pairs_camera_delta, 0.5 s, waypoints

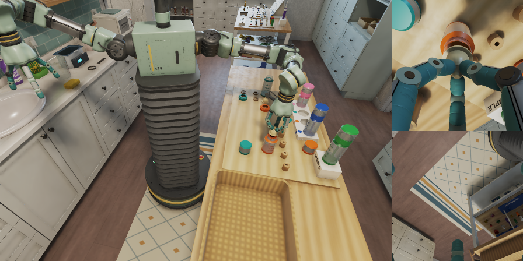R -578 -166 750, 0 73 68, 99 -8 8, 142, tips 0 -82 147, 71 41 147, -71 41 147. L 351 -15 917, 0 73 68, 55 -57 61, 7, tips 0 11 146, 10 -6 146, -11 -6 146. Base. Camera 780, 0 -73 -68

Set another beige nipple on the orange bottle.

R: position x=+0 y=+0 z=+0 | L: position x=+0 y=+6 z=+5 rotation rx=-0.2 ry=+0.1 rz=-0.1 grip=-7 thumb thumb_x=+0 thumb_y=-8 thumb_z=-4 index index_x=-10 index_y=+5 index_z=-5 middle middle_x=+9 middle_y=+5 middle_z=-5 | base forward=+0 left=+0 turn_left=+0.0
